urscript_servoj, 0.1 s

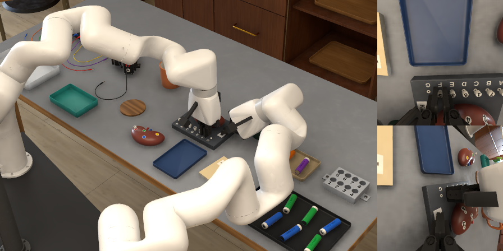R joints 150 -78 -105 72 -26 77 -158, 623 -88 43, -37 63 -69, 3 75 66, 0. L joints 48 38 -16 84 11 58 -143, 569 -39 48, 1 0 -100, -13 99 -1, 8. Camera -399 -1216 1332, 47 61 -64, 78 -63 -3
servoj([2.6106, -1.3674, -1.8307, 1.2528, -0.4598, 1.3516, -2.7561]) # right
rq_move(255) # right
servoj([0.8302, 0.6680, -0.2709, 1.4722, 0.1961, 1.0208, -2.4958]) # left
rq_move(231) # left

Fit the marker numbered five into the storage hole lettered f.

servoj([2.6189, -1.3771, -1.8516, 1.2514, -0.4702, 1.3455, -2.7534]) # right
rq_move(254) # right
servoj([0.8285, 0.6765, -0.2700, 1.4590, 0.1940, 1.0341, -2.4935]) # left
rq_move(202) # left
